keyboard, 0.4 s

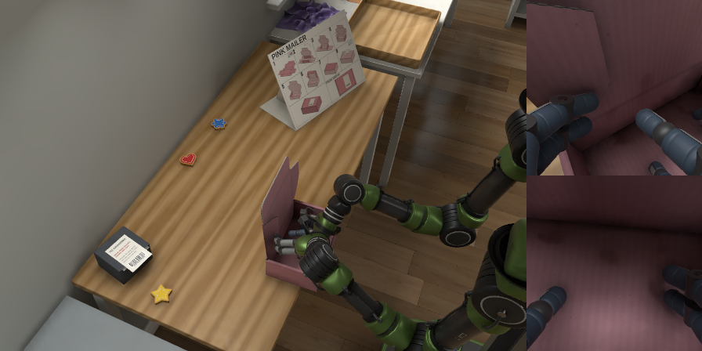R 127 1354 942, -46 88 14, 20 -5 98, 81, tips 0 -50 146, 12 48 146, -12 49 147. L 66 1250 882, -57 58 59, 79 17 59, 33, tips 0 27 145, 12 -21 146, -12 -26 146. Base. Camera 2156, 0 75 67, 100 0 0

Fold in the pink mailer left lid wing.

R> x23 thumb 0 10 -1 index 0 -8 0 middle 0 0 -1 L> d7 s7 j1 index 0 -2 0
